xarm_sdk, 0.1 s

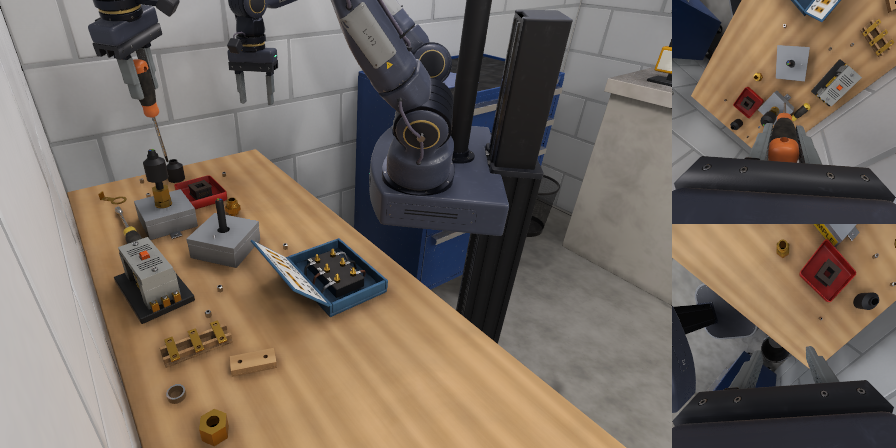R 481 0 1077, 0 0 -100, 100 0 0, 62. L 551 363 1202, 4 -18 -98, 14 97 -18, 32. Base. Camera 68 1092 1425, 16 -83 -53, -98 -19 0
right.set_servo_cartesian([480.9, 0.5, 1076.6, -180.0, 0.2, 90.2])
right.set_gripper_position(477)
left.set_servo_cartesian([550.9, 362.7, 1201.6, -169.9, 3.6, 172.6])
left.set_gripper_position(245)
base.move(0.0, 0.0, 0.0)

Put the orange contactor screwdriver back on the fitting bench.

right.set_servo_cartesian([481.1, 0.7, 1076.5, -179.9, 0.2, 90.3])
left.set_servo_cartesian([536.5, 308.7, 1195.4, -165.1, 7.4, 159.0])
left.set_gripper_position(1)
